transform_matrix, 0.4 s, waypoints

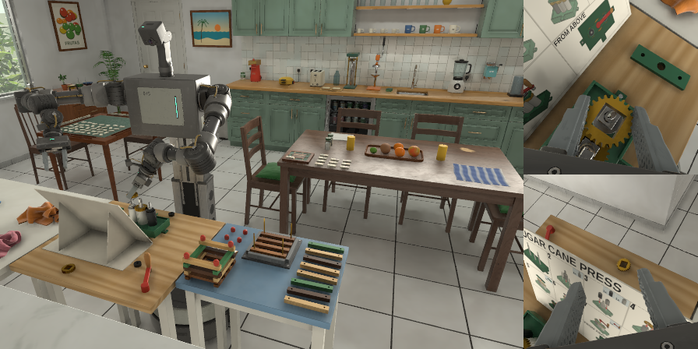R 532 -254 365, 58 41 -70, 58 -82 -1, 53. L 340 -82 174, 19 -58 -79, -95 -30 0, 42. Base. Camera 1569 827 880, -89 -22 -40, -24 97 -1
right matrix: 0.577 0.576 0.579 0.532 0.401 -0.817 0.413 -0.254 0.711 -0.006 -0.703 0.365; gripper: 0.053
left matrix: 0.238 -0.953 0.187 0.340 -0.754 -0.303 -0.583 -0.082 0.612 -0.003 -0.791 0.174; gripper: 0.042
base: 0.000 0.000 0.000

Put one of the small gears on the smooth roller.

right matrix: 0.577 0.576 0.579 0.532 0.402 -0.817 0.414 -0.254 0.711 -0.006 -0.703 0.365
left matrix: 0.213 -0.963 0.164 0.337 -0.758 -0.269 -0.594 -0.092 0.616 0.002 -0.788 0.169; gripper: 0.032
